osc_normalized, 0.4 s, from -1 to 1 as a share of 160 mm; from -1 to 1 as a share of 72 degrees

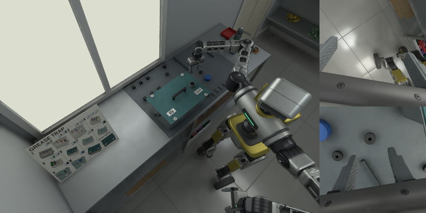R 91 -567 140, 0 2 -100, 100 10 0, 49. L 381 291 263, 24 -19 -95, -43 -90 7, 110. Base. Camera 687 235 1219, -20 -47 -86, -93 36 1

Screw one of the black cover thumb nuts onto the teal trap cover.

[-0.034, -0.010, -0.420, -0.006, 0.005, -0.009, 0.12, 0.000, 0.000, 0.000, 0.000, 0.000, 0.000, -1.00, 0.000, 0.000, 0.000]
